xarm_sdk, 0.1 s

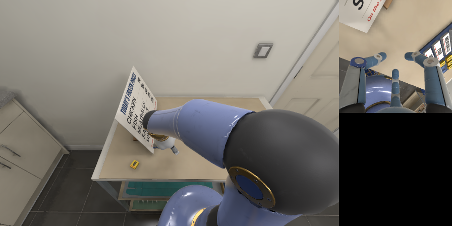R 365 155 118, 25 -19 -95, 15 -96 23, 47, tips 0 -32 147, 27 16 146, -27 15 147. Base. Camera 21 152 682, 70 1 -71, 1 -100 0
arm.set_servo_cartesian([365.3, 154.6, 117.7, 166.5, -12.4, 11.6])
arm.set_gripper_position(279)
arm.move_thumb(0.0, -31.6, 146.8)
arm.move_index(27.4, 16.0, 146.4)
arm.move_middle(-26.7, 15.3, 146.6)
base.move(0.0, 0.0, 0.0)

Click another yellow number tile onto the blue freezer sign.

arm.set_servo_cartesian([330.4, 205.2, 110.5, 167.4, -15.1, 9.3])
arm.set_gripper_position(281)
arm.move_index(27.1, 16.6, 147.0)
arm.move_middle(-26.9, 15.4, 146.6)
base.move(0.0, -0.1, 0.0)
